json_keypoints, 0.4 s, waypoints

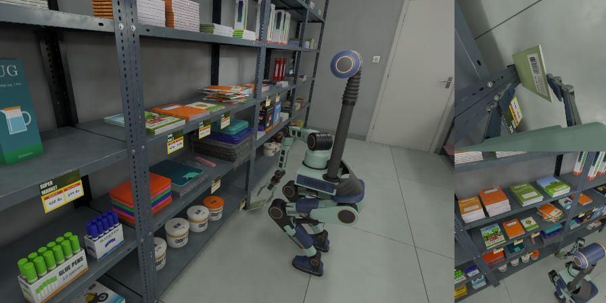R 412 -277 142, 39 1 -92, -92 -2 -39, 82. Base. Camera -150 1450 1263, 44 -82 -38, -87 -49 5
{"arm": {"points": [365.7, -277.6, 253.0, 459.6, -275.7, 162.4, 365.2, -277.7, 122.6]}, "base": [0.0, 0.0, 0.000]}

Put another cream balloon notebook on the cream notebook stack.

{"arm": {"points": [367.5, -277.1, 267.2, 470.8, -275.2, 188.3, 384.5, -277.1, 138.4]}, "base": [0.0, 0.1, 0.000]}
